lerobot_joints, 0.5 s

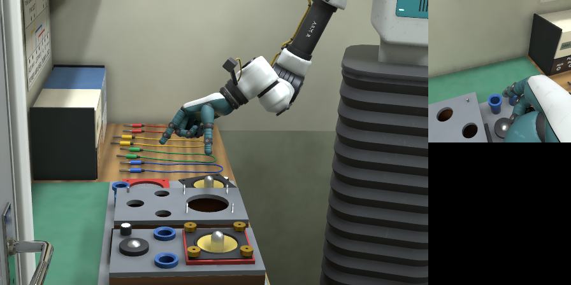R joints -2 23 107 -24 -86 121, 422 -467 200, 59 -16 -79, -28 -96 -1, 72, tips 15 -12 123, 16 105 124, 6 44 75, -10 40 66, -22 39 60. Torso joints 452. Base. Camera 1743 -95 697, -92 -21 -34, -24 97 4
{"j1.pos": -1.7, "j2.pos": 22.8, "j3.pos": 106.9, "j4.pos": -24.1, "j5.pos": -86.4, "j6.pos": 121.3, "grip.pos": 75, "thumb_x.pos": 15.1, "thumb_y.pos": -12.3, "thumb_z.pos": 123.0, "index_x.pos": 15.6, "index_y.pos": 105.5, "index_z.pos": 123.8, "middle_x.pos": 5.9, "middle_y.pos": 43.9, "middle_z.pos": 74.7, "ring_x.pos": -10.0, "ring_y.pos": 39.8, "ring_z.pos": 66.1, "little_x.pos": -21.6, "little_y.pos": 38.9, "little_z.pos": 59.7, "t1.pos": 452.0, "forward.pos": 0.0, "left.pos": 0.0, "turn_left.pos": 0.0}

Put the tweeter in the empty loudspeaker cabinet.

{"j1.pos": -1.9, "j2.pos": 17.4, "j3.pos": 104.7, "j4.pos": -32.7, "j5.pos": -85.8, "j6.pos": 126.3, "grip.pos": 75, "thumb_x.pos": 14.9, "thumb_y.pos": -12.0, "thumb_z.pos": 123.1, "index_x.pos": 15.8, "index_y.pos": 105.6, "index_z.pos": 124.2, "middle_x.pos": 5.9, "middle_y.pos": 43.9, "middle_z.pos": 74.6, "ring_x.pos": -10.0, "ring_y.pos": 39.9, "ring_z.pos": 66.0, "little_x.pos": -21.6, "little_y.pos": 39.1, "little_z.pos": 59.6, "t1.pos": 452.0, "forward.pos": 0.1, "left.pos": 0.0, "turn_left.pos": 0.0}
